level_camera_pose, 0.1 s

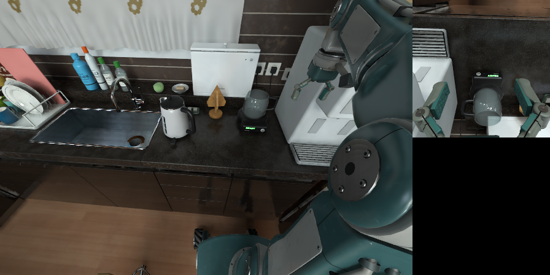R 299 237 383, 0 100 0, -100 0 0, 70. Camera 1484, 0 72 69, 100 0 0
R575559346500600500400500500070

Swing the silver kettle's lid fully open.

hold
